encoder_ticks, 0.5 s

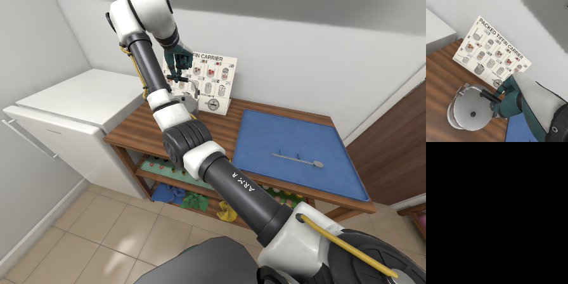R joints 84 -16 60 -35 -108 34, 671 -156 276, 0 0 -100, 77 -64 0, 4, tips 15 33 124, 16 59 126, 7 45 62, -10 42 56, -22 42 51. Torso joints 233. Base. Head -25 40. Camera 137 -37 507, 60 -32 -73, -42 -91 6
3007,1869,2729,1650,814,2440,4,15,33,124,16,59,126,7,45,62,-10,42,56,-22,42,51,233,0,0,2048,1762,2503

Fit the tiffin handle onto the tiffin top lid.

3012,1866,2721,1652,816,2443,0,16,44,121,18,47,122,7,45,63,-10,42,56,-22,42,51,233,0,0,2048,1762,2504
